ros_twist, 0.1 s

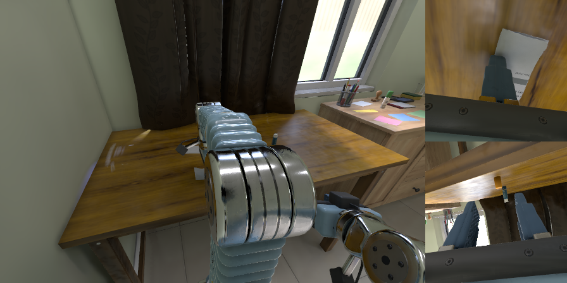R 309 286 836, 32 80 -50, -93 38 0, 50. L 106 519 764, 0 0 -100, 3 100 0, 0. Camera -4 88 1168, 23 82 -52, 96 -27 0

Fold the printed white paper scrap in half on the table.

right_twist: {linear: {x: 0.000, y: 0.000, z: 0.000}, angular: {x: 0.00, y: 0.00, z: 0.00}}
right_gripper: {position: 0.050}
left_twist: {linear: {x: -0.048, y: -0.083, z: 0.178}, angular: {x: 0.00, y: 0.00, z: 0.00}}
left_gripper: {position: 0.000}
